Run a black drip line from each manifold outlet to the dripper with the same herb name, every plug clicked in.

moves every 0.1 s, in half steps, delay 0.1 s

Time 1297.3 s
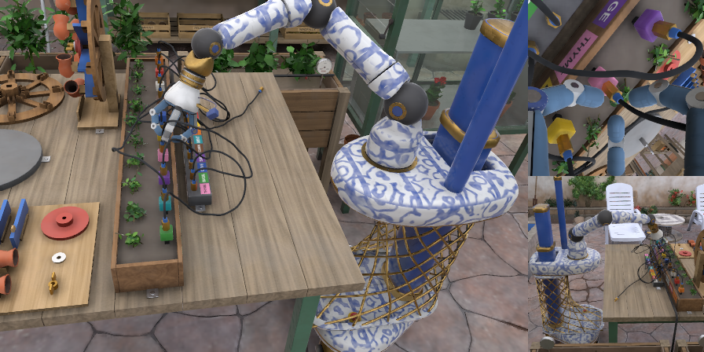C539 R456663481464585463422450463028t500479632i520512632m482511632e547599549

R536456518i501501501
R545452524506494501500i500499501
R557448530513488500500i499499501
R574452539522480499500i499498500
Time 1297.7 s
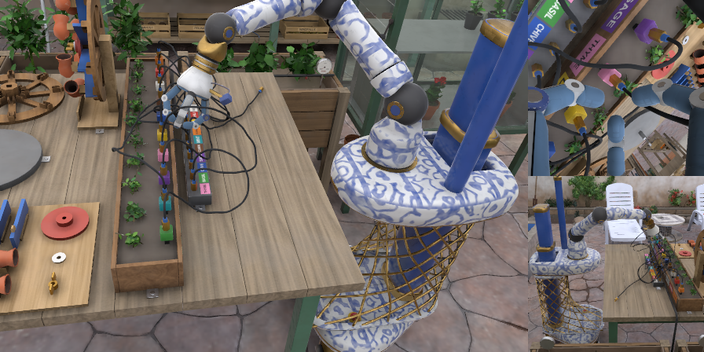C539 R464654486464586464423450461029t500479632i521513633m482511632e555593553

R590458550532472499500i498499500e568456517
R598464557536468498500i499499500e574458515
R600470563539466496500i498499500e577462512
R596476571541462494500e572472513
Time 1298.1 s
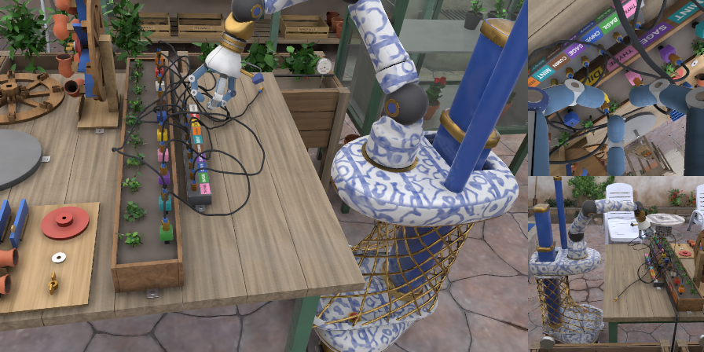C539 R483645497468592477432461437028t500479632i519511633m482511632e570583556

R588482581541460492500e566484518
R577490592539460488500
R564498602536460485500
R553506610536460481500
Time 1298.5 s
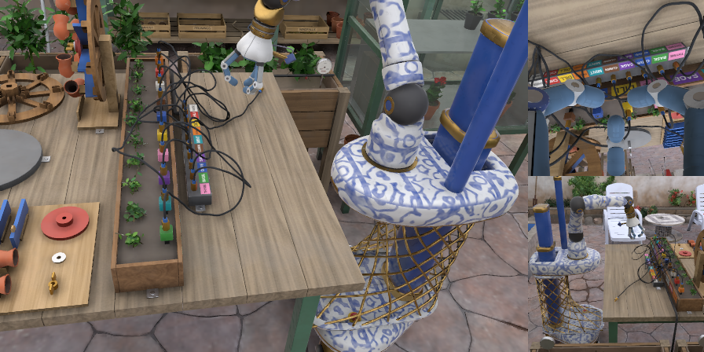C539 R502641515476597497454486413027t500479632i518511633m481511632e586579561

R545510614534462479500
R544510615534462479500
R544510615536462481500e534514525
R544510615534462482500
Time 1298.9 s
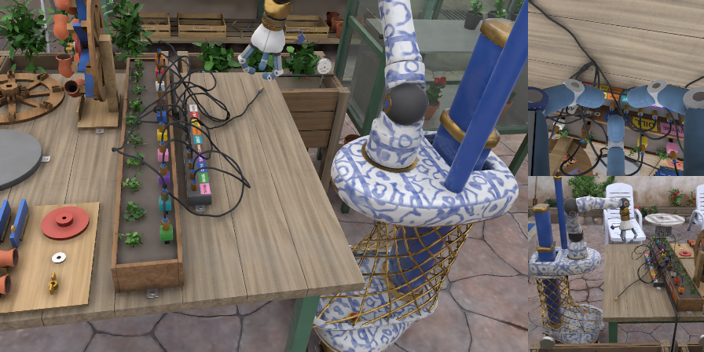C539 R513643540487598517481514403026t500479632i518511633m481511632e594581566

R544510612534462482500
R540510600530466483500
R530508580525474486500
R518504547516486491500
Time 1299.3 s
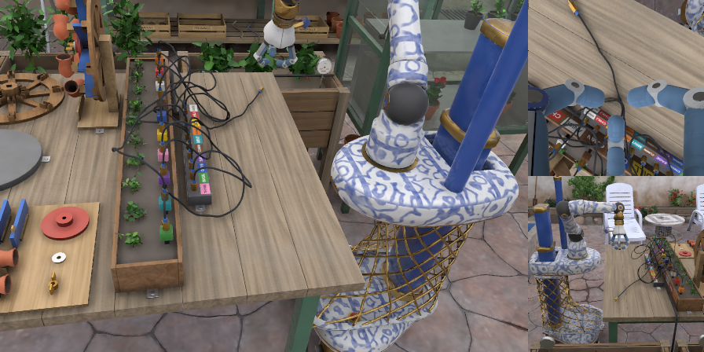C539 R522644564491593536511537408026t500479632i518511633m481511632e603584571

R506502515
R500500503503498500500
R498500501
R500500500500500500500
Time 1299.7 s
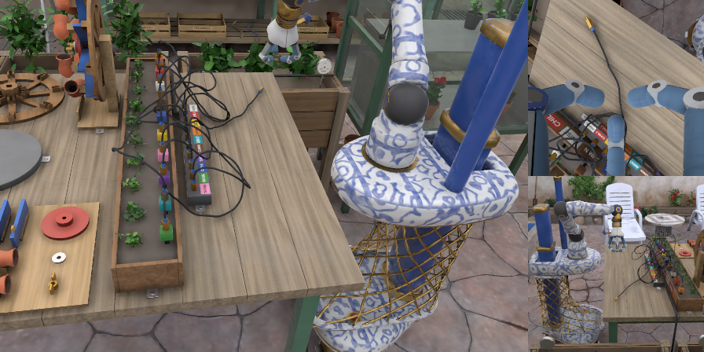C539 R524645570492590542519543412026t500479632i518511633m481511632e606584572

hold
B500494500
B500484500
B500473501
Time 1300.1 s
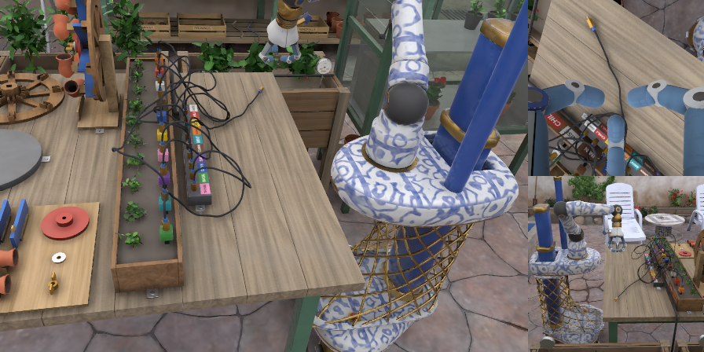C539 R524645571492590542519543412026t500479632i518511633m481511632e606584572

B500465501
B501459501
B501455501
B500454501
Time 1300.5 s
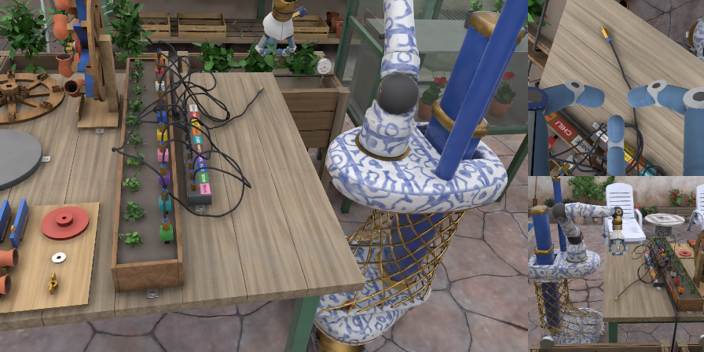C539 R521645585492590542519543412026t500479632i518511633m481511632e602584586

B500457501
B500463501
B500471500
B500480500
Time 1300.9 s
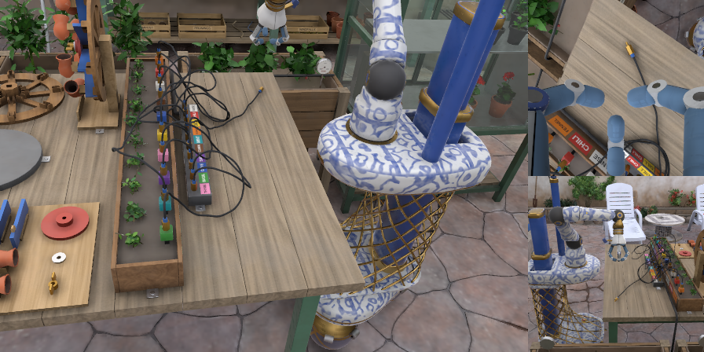C539 R516645603492591542519542412026t500479632i518511633m481511632e598584605

B501490500
hold
hold
hold
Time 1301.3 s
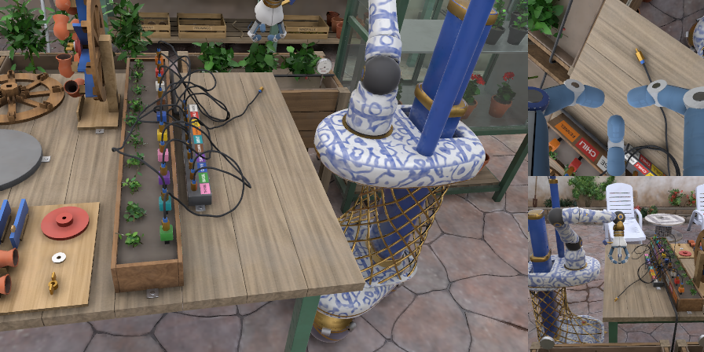C539 R515645609492591542519542412026t500479632i518511633m481511632e597584610

hold
hold
R500530500503508500500
R500562503507518500500
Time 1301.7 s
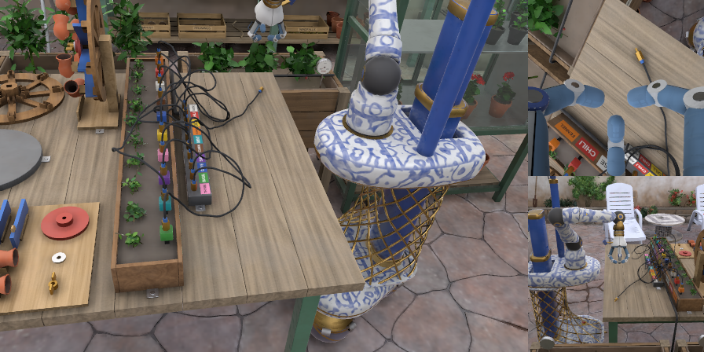C539 R515645608491590542519543412026t500479632i518511633m481511632e597584610

R496588505509524498500e452504499
R498604504512528499500e434516505
R498612504513530500500e423526508
R498610504513530500500e420536510
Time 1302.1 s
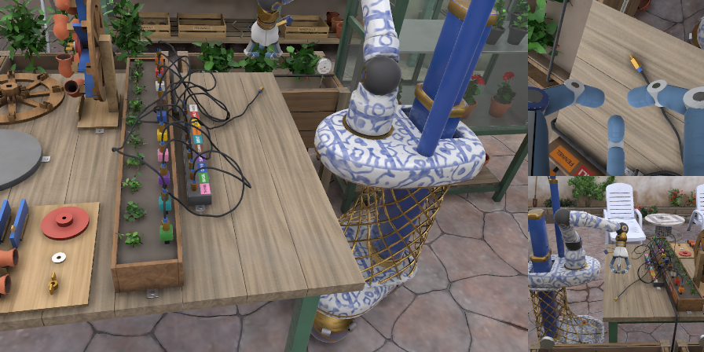C539 R515663610500587549504549413026t500479632i518511633m481511632e586586610

R498602507510528500500e425546514
R500590510510524500500e435548514
R503572510510518500500e451542512
R503554510507514500500
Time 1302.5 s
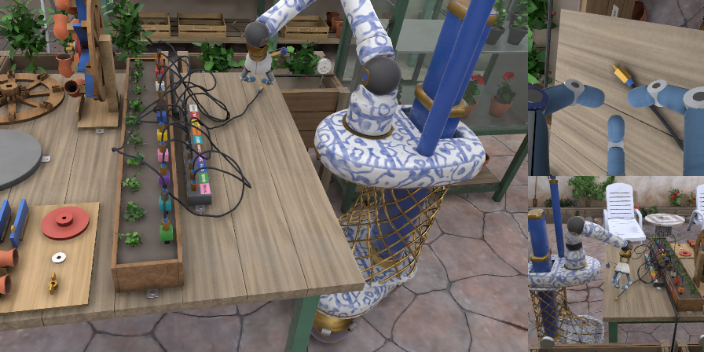C539 R514686612511583555486556419026t500479632i518511633m481511632e570595612

R502528506
R500508500501502502500
hold
R500498500
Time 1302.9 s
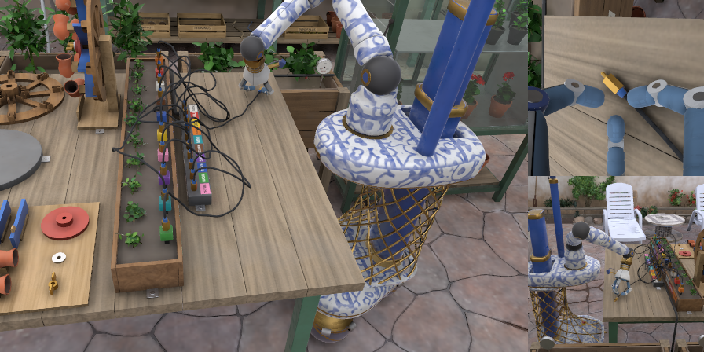C539 R515693613515581557480559422026t500479632i518511633m481511632e565600613

hold
hold
R504510512498502501500
R508520524498504501500
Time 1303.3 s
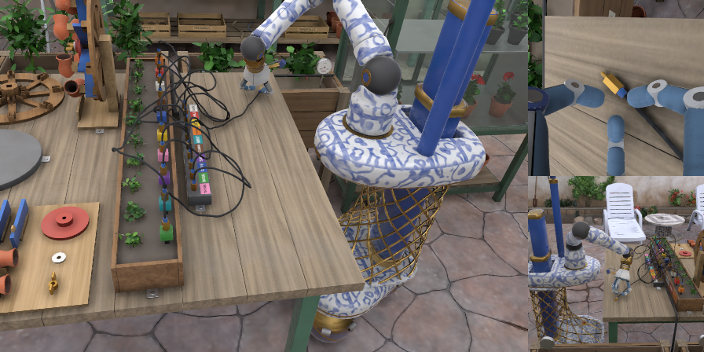C539 R515693613514581557480559422026t500479632i518511633m481511632e565599613

R507522522499504498500
R504522515
R502514506
hold
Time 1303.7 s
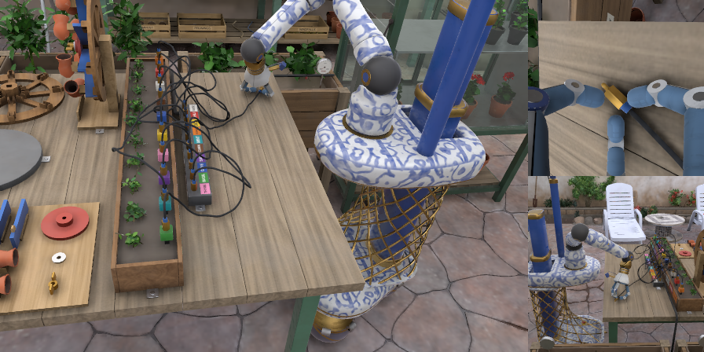C539 R516698618516581556479558422026t500479632i518511633m481511632e565602615

Rm500501501
hold
R500502500500500500500t500502500i498499500m502500501
Rt500505500i496498500m504499500
R501500502i495498500m505498500
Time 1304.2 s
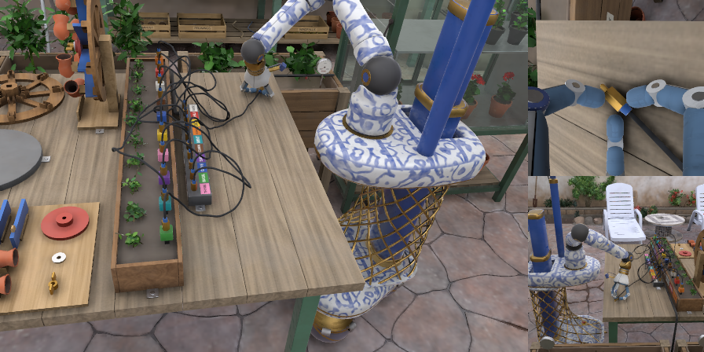C539 R516698618516581556478558422024t500480632i517510633m482509633e566602615

Rt500504500i495498500m505498500
R500500500t500504500i495497500m504498500
Ri498499500m502499500
Rt500501500i501500500m499501500
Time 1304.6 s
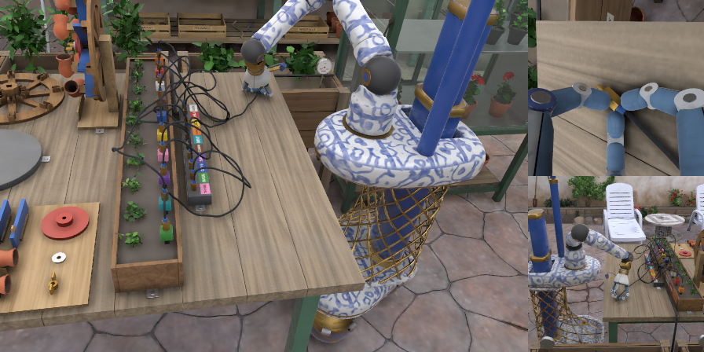C539 R516698618516581556478558422013t500485632i512507633m487507633e566602615

Rt500501498i496497496m504498497
Rt500502498i495497496m505498497
Ri494497497m506497497
Rt500502499
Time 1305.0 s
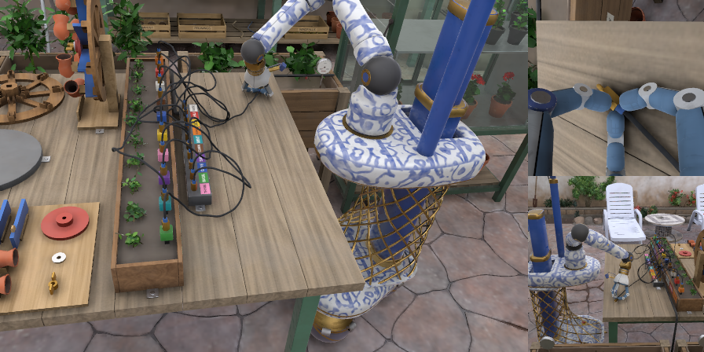C539 R516698618516581556479558422012t500486631i512506632m487507632e565602615

R500502500t500503499i493497496m507497496
Ri492497495m507497495
Ri492496494m508496494
R500500500t500503499i491496493m509496494
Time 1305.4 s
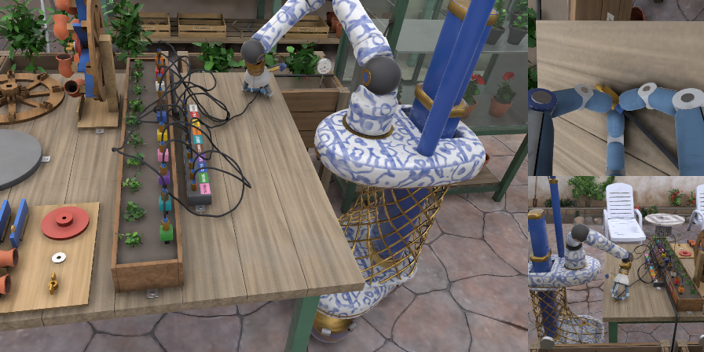C539 R516698618516581556479558422010t500487630i511506633m488507632e565602615

R501494502t500503499i490495493m510495493e505502504
R502486503t500504499i489495492
R501478504m510495492
R501472504498500501500t500501500i491497494m508497494
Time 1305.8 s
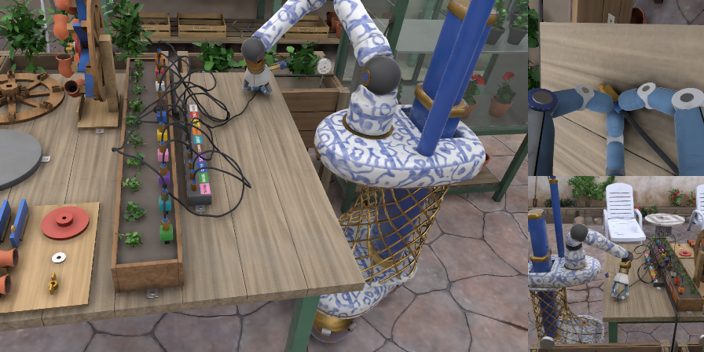C539 R516696618516581556479558422009t500488630i511505633m488506632e566602616

R502462509485500506500
R503456510470500510500e575482516
R505452514463500510500m509497494e583490520
R502456513466500511500t500502500i490497493m510496493e575496516
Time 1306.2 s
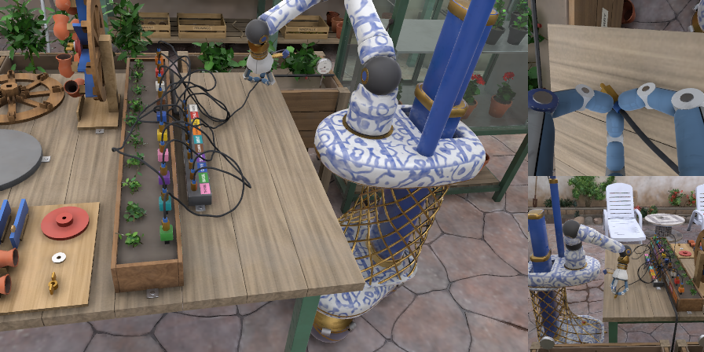C539 R517688620512589543476545414009t500488630i511505633m488506632e576597617

R502472509479500508500t500503499i489496491m511495492
R500490503t500502500i489497493m510496493
Rt500503499i488496492m511496492
Ri488496491m512495491
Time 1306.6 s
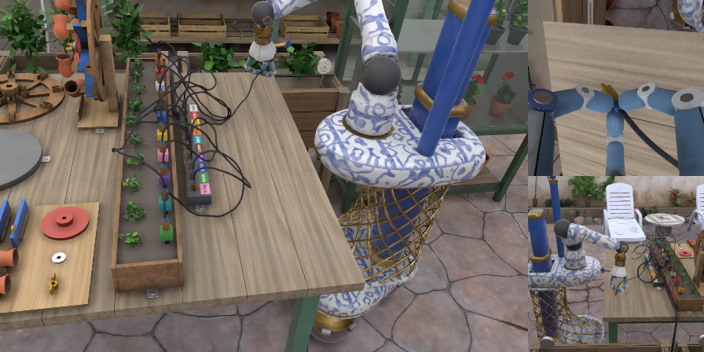C539 R517683621508595531475532409009t500488631i511505633m488506632e587597619

hold
hold
R500502500
hold
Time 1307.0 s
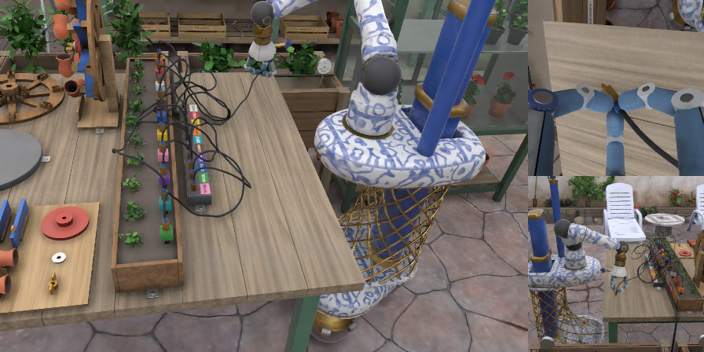C539 R517683621508595531475532409009t500488631i511505633m488506632e587597619

R500500500499500498500
hold
R500500500
hold
R503486490495504504500
